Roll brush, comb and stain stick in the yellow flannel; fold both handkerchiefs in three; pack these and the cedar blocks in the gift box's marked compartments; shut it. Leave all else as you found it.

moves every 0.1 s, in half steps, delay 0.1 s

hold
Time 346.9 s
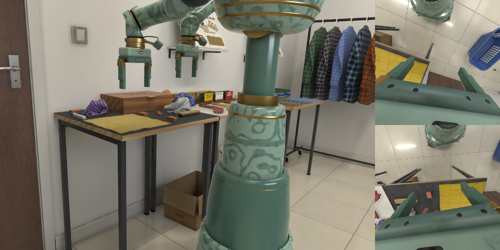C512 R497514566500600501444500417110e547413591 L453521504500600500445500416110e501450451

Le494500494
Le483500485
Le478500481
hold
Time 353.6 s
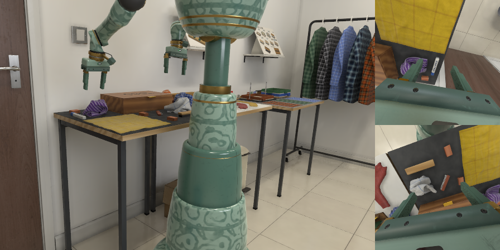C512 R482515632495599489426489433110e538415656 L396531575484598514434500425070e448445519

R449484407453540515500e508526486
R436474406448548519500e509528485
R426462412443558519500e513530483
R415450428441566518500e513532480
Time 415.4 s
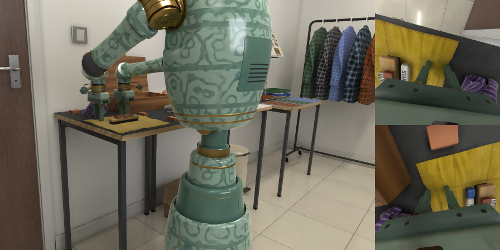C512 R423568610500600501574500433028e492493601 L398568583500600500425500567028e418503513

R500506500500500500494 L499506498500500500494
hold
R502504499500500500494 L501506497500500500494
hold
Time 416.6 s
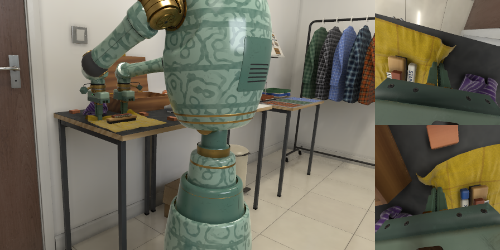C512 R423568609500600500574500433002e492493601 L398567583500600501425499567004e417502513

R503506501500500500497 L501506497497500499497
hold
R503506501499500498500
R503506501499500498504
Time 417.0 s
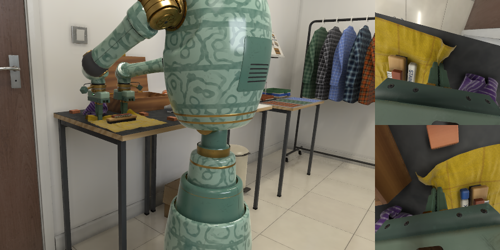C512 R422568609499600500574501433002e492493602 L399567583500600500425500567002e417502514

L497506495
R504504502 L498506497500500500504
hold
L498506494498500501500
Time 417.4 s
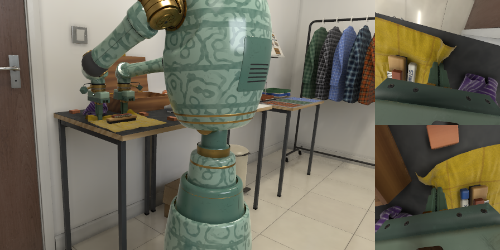C512 R423568609500600500574500433002e492493601 L399567583500600501426500567002e417502513

hold
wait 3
R503498501504500502500 L500502496500500504500
R504492500508500505500 L501494494504500510500
R506484498511500510500 L503488493509500514500
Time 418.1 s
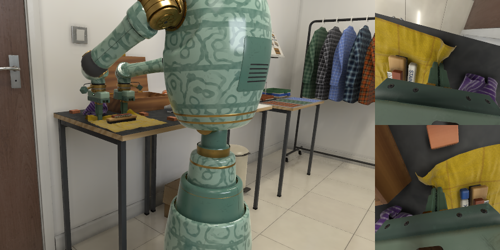C512 R422568609499600501574501433002e493494603 L399567583499600502426498567002e417503513

R508478495514500515500 L505484490512500516500
R511478491515500516500 L508480490515500516500
R512482493516500518500 L509480492516500518500
R512484493516500518500 L509484492517500520500
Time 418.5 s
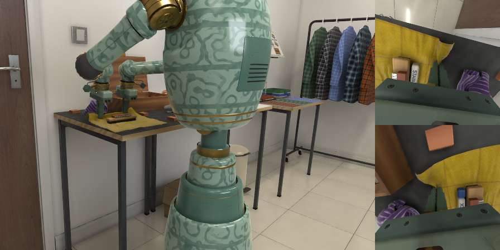C512 R424564608488599511574516434002e501498612 L400563581487599510427484566002e415505504

R511484491518500517500 L510484489516500518500
R512486490518500517500 L511484488516500518500
R514486489516500518500 L511488488516500518500
R514488489516500518500 L511490488516500518500
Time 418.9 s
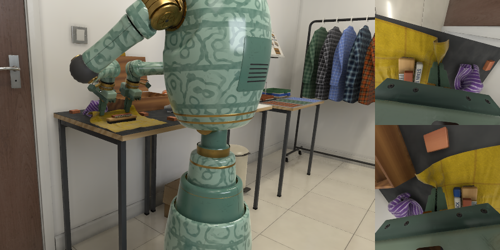C512 R426560606474594524570535438002e508501618 L402560579473594523430465562002e414507494

R514490489518500517500 L513490487517500520500
R515492486519502519500 L515492486517500520500
R518492487517502520500 L515492486516500518500
R518496487516500518500 L516494485516500518500
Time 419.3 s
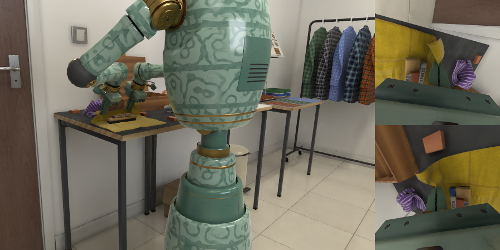C512 R429558604461585536563553443002e513504620 L405558577460585535437447557002e415510486

R516498485518500517500 L516498485516500518500
R518500484518500517500e516516495 L518500484517500520500
R518502484516500518500e516516495 L517502482516500518500
R519504486514500515500e515518493 L516502485514500515500
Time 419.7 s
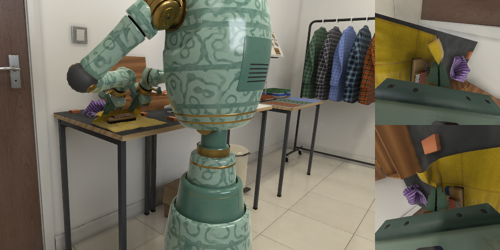C512 R433557600450573546555568451002e518508619 L409557573449574545445432549002e418513479

R516504488513500513500 L513502487511500514500
R511502491509502511500 L510502489509500511500
R509502492506502506500 L507502493507500507500
R504498495504500502500 L504500495
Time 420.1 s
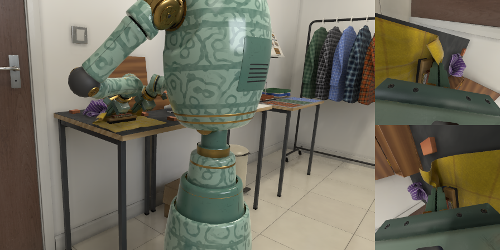C512 R436558598443563552547577458002e520512617 L412558571442564551453423543002e421515474

R502500499
hold
hold
R503494498500500500522 L503496498500500500522
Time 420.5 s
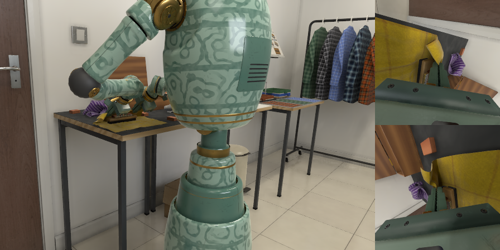C512 R436558597442562553546579459002e521513617 L412558570442562552454422541002e421515473

R507490496 L506492494
R511490491 L510490489
R516490488 L515490486
R516490485 L516490485
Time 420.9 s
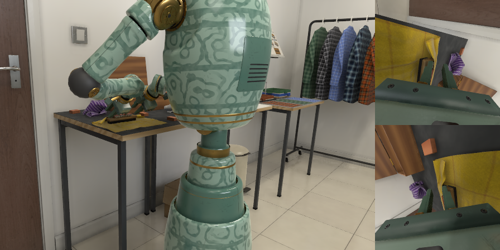C512 R438557596442562553546579459024e522513617 L413556569442562552454422542024e421515472

R516490485 L516490485
R518492484499500498500 L518492484497498499500
R518492484495500496500 L518492484495498496500
R518490484494500494500 L518490484494500494500
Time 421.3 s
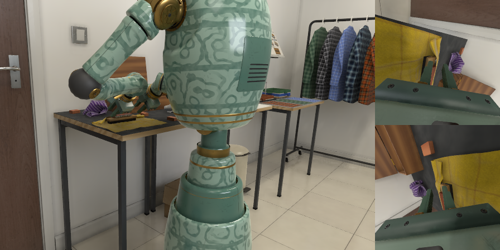C512 R442555593442562553547578459024e524515616 L417554565441563551454422542024e423516470

R518490484496500493500e503504498 L517490482493500493500
R515492486496500493500 L515492486494500494500
R512492490494500494500 L512492490497500495500
R511494491 L509494492497500495500e496496500
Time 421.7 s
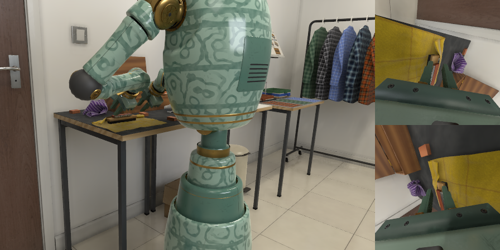C512 R445553589445567550550574456024e525516615 L421553562445568548450426545024e423517469

R507496493498502497500 L507496493
hold
R502500499500500500500
hold
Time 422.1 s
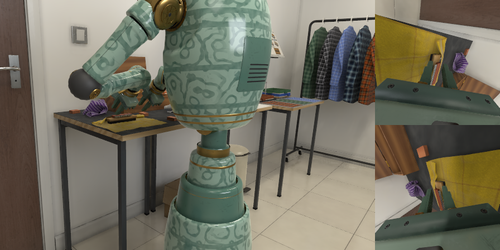C512 R447552588447570548552572453024e525518614 L422552561446570548448428547024e423516468

hold
R499498503500494496503 L498500501494506499503
R499498506501488490500 L496498500490512499500
R498498508502482485500 L491498501486518500500
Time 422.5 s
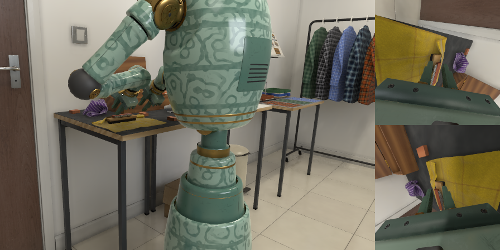C512 R447552588447570547554571454027e526517615 L422552561447571547449429549027e422516468

R496498509503476482500 L491498501481524500500
R496498509502474480500 L489500502479526501500
R499498510502474480500 L489500502479526501500
R499496510502474480500 L489498502480526498500
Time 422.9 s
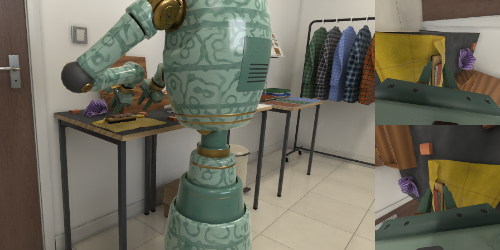C512 R446552590450576540569564466027e524512621 L420552561455577546459437565027e417511469

R499498513502474480500e491464527 L488498500480526498500
R499498513502476480500 L488498500478526499500
R499498510502474480500 L488498500479526501500
R499496510502474480500 L488498500481524500500
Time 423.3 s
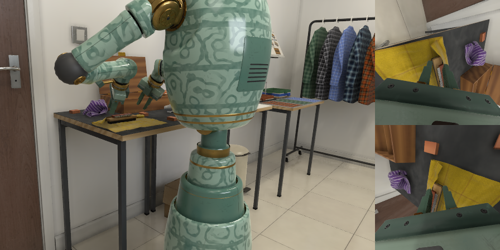C512 R446552593455583532583552482027e522505626 L418551561464584541473449582027e412505471

R500496512502474480500 L491498501480524498500
R499498513502474480500 L488498500478526499500
R499498513502476480500 L488496500479526501500
R500498512502476480500 L488498500479526501500
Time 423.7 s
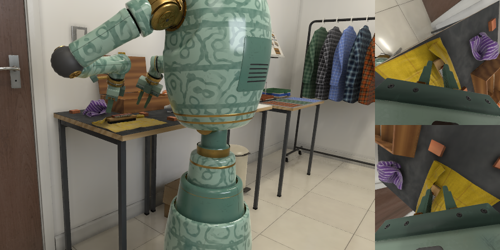C512 R445551595463589525592539500027e521499629 L415551561471590533490463592027e409500474

R499498510502474480500 L490500499478526499500
R499498510502474480500 L490500499480526498500
R500500512502474480500 L490500499481526500500
R499502513502474480500 L488502500481526500500
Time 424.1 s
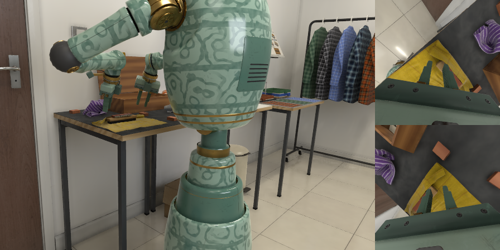C512 R445551598473594520595524519027e518494631 L412551562478594524510478597027e406497478

R497504511500474481500 L489504502482526497500
R494506513498472485500 L487506506485528495500
R492510514494472487500 L487510506489528493500
R491512513493472488500 L488512507489528493500
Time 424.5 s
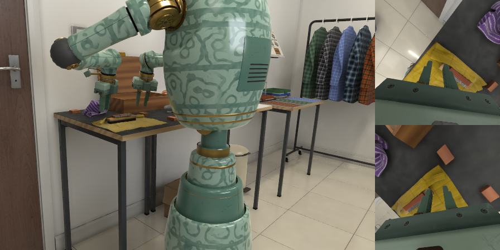C512 R444552601483597515592510539027e515492630 L410552562484597515530490595027e405495483

R490514511493470488500 L488514507487528491500
R493516511494470487500 L490514506487530491500
R493516511494470487500 L492514505489530493500
R494516509494472487500 L493514504489528493500
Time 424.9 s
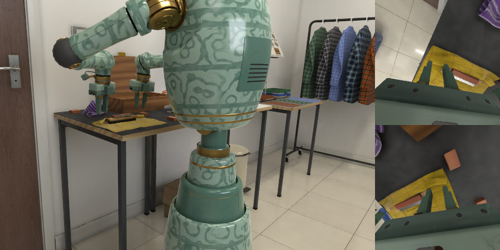C512 R442555604491599507581504558027e514492629 L407556564493599508550496587027e405494487

R495516508493472488500 L493514504489528493500
R494520509495480492500 L493522504492520495500
R494524509500488496500 L493528504496510498500
R498524504 L497528502
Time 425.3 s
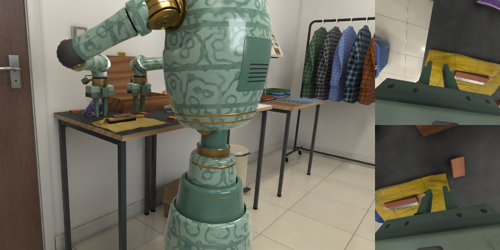C512 R441560606499600501569500573027e510493626 L405560565499600501566500575027e406495493

R501522502 L500522500
R500512500500500500500 L501512497
R500502500
hold
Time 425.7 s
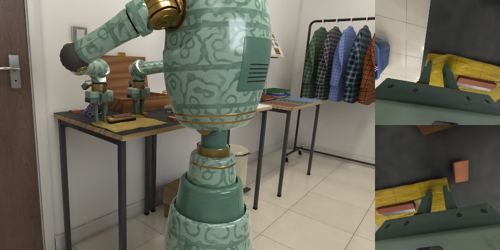C512 R440564606500600501567499574027e509495624 L405565565499600500567500574027e407497494

hold
R500506500 L503504501
R500514500 L503510501
R502516499 L503512501
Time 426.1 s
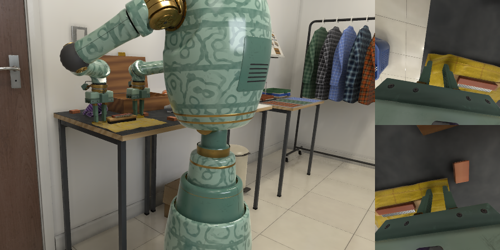C512 R440565606500600501567500574027e509495623 L405565565499600501567500574027e408498494

R502514499 L503510501498500501497
R502508499500500500497 L503506501
hold
hold
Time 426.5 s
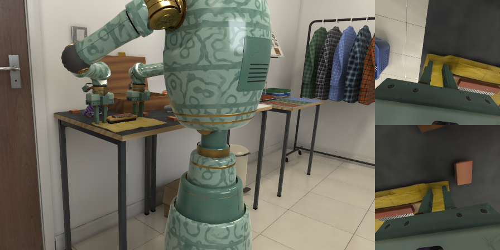C512 R440568606500600501567500574024e509497622 L405567565499600500567501575024e408499494

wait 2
L502500499500500500503
R500500500500500500503 L502500499500500500503
L500500500500500500497
R500500500500500500497 L500502500
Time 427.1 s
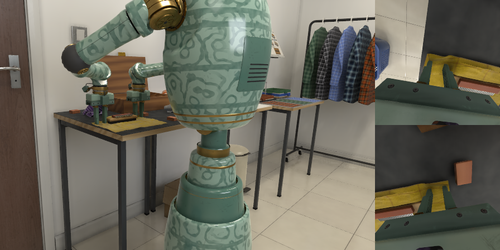C512 R440568606500600501567499574027e509497622 L405567565499600500567501575027e408499494

hold
hold
R498502501 L498500501
R497502502 L495500503
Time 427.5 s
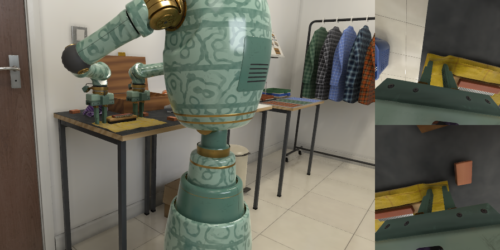C512 R440568606500600501567499574024e509497622 L405567565499600500567501574024e408499494

R493500507 L493502507500500500503
R488500510498500501503 L489502509
R486502511 L486500511
R487500513 L485500514500500500497
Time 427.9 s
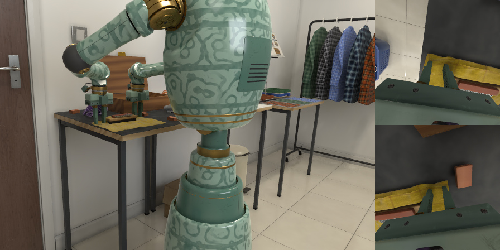C512 R439568608500600500567500574027e508497621 L404567567499600500567501574027e409499496

R485500514501500502497 L485502514
R485502514 L485500514
R488502510 L488500510
hold
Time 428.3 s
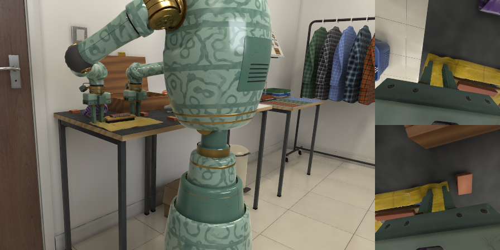C512 R436568611499600500567500574024e506496620 L400567570499600500567501574024e409498499

hold
L500500500501500502503
R500500500500500500503
L500500500500500500497
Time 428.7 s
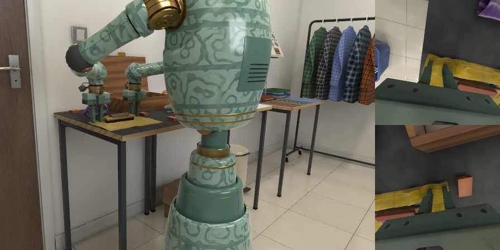C512 R435568611499600500567500574024e505496619 L400567570499600500567501574027e409498500

hold
R502502499500500500497
hold
hold
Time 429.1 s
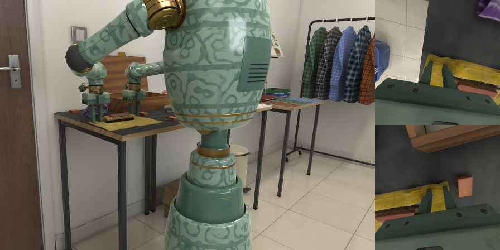C512 R435568611500600500567500574023e505496619 L400567570499600500567501574024e409498500

R500488500 L500494500
R502472499 L500484500500500500503
R509456492 L500474500
R513452487500500500503 L502470499499500498500
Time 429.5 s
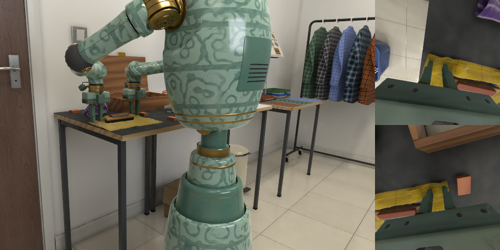C512 R435565611500600500567500574024e505495620 L400566570499600500567501574025e409498500

R510470489 L503480501
L500492500
R502498499
hold
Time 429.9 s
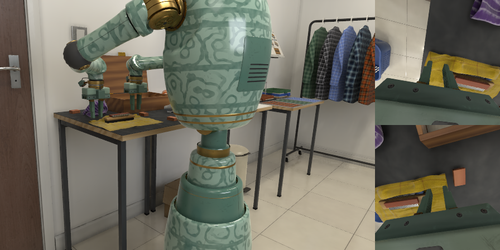C512 R437559609499600500567500574027e507492623 L400562570500600500567501574027e408496500

hold
hold
R500500500
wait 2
R517496482507500507540 L502486503503500501540
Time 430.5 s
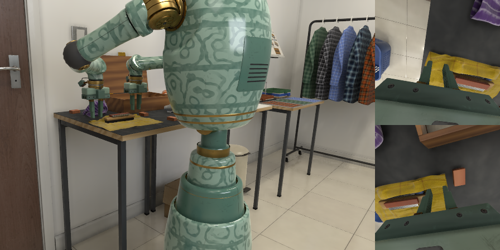C512 R437559610500600500567500574027e507492623 L400562570500600499567501574027e408496500

R531492464513500513540 L503472508504500502540
R542492457514500515540 L503470517506500506540
R542494457513500513540 L506476525507500507533
R541498456511500514540 L513484528
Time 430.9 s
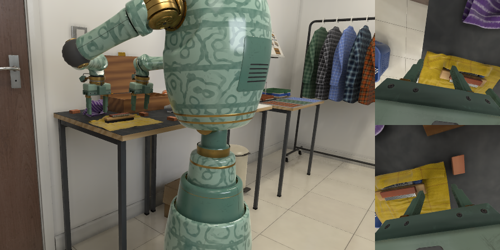C512 R443557602490599509567500574067e513493628 L400557573497600503567500574081e407494499

R541498456510500512540 L517490527502500503500
R539496457512500511540 L521496527
R536496456512500511540 L521498527
R526500451509500511529 L523500526
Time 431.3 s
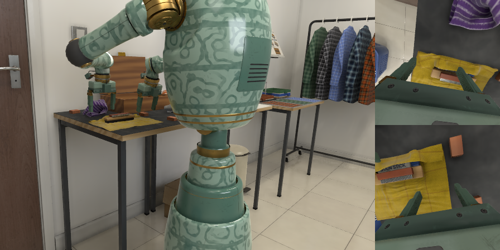C512 R452557593480596518567500574096e518496630 L404555579495600505567500574100e408494504

R511506446508500509500 L523500526
R491512444 L522502524
R473514446 L523504526
R467516448 L522506524
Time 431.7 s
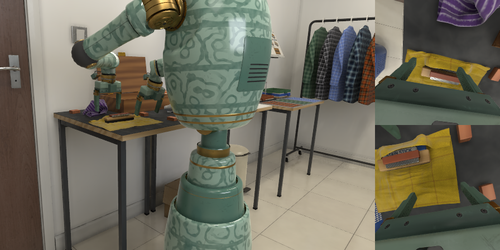C512 R452558581475594523567500574110e514499625 L409556585495600504567500574100e410494510

R469516451 L522508524
R472514456 L520508521
R477512463 L518506517
R482508471 L513504513
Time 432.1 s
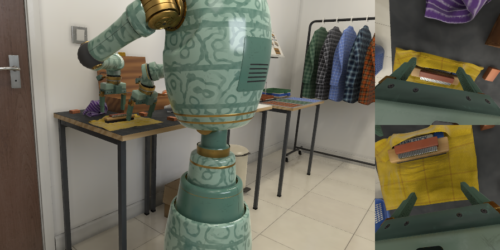C512 R446562571475594523567500574110e506502615 L413557590495600505567500574100e414495515

R487504480 L508504509
R495502489 L505502504
hold
hold
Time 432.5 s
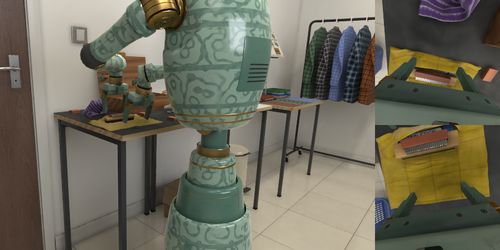C512 R443563567475594523567500574110e503503610 L415558592495600505567500574100e415496518

hold
R500504500 L498510501
R500510500 L497520502
R500512500 L499524503
R500510500 L501524502
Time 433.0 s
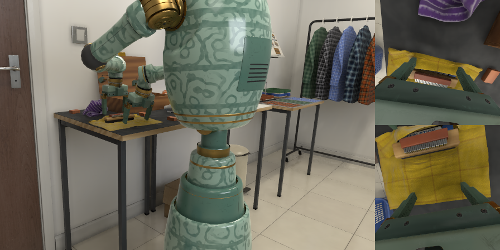C512 R443564567475594523567500574110e503503610 L414561592495600505567500575100e416497518

R502510499 L500524500
R502510499 L499522498
L500514500
hold
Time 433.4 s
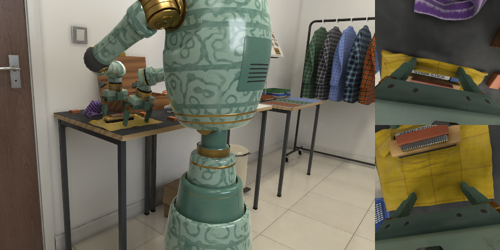C512 R443567567475594523567500574110e504504609 L414566592495600505567500574100e418499519

hold
hold
R500500500
R500502500
L502502499
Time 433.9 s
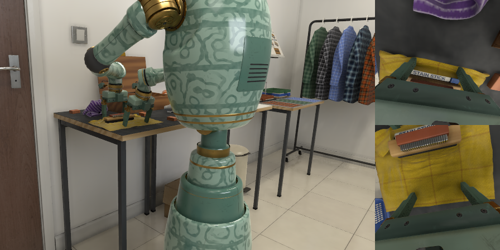C512 R443567567475594523567500574110e504504609 L414567593495600505567500574100e418499519

hold
R500502500 L500502500
L500502500
R502502499 L498502501
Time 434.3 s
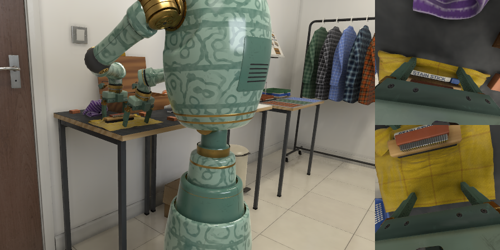C512 R443567567475594523567500574110e504504609 L414567593495600505567500574100e418499519

R504502495 L496502505
R507504493 L493502507
R511504491 L491502508
R512504490 L488502510
